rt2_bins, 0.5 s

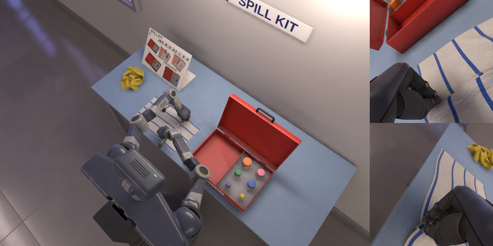R 393 310 836, 0 0 -100, 2 100 0, 0, tips 14 40 124, 22 52 126, 1 50 125, -12 47 122, -28 49 109. L 583 300 843, 0 0 -100, -5 100 0, 0, tips 14 -49 122, 22 -47 124, 5 -49 125, -12 -47 122, -28 -49 109. Base. Camera 29 -307 2393, 31 33 -89, 67 -74 -4

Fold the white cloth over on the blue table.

0 128 128 128 128 128 128 255 128 128 128 128 128 128 128 128 128 128 128 128 128 128 128 128 128 129 128 128 128 89 125 178 139 130 87 134 127 95 131 128 99 128 129 101 127 128 128 128
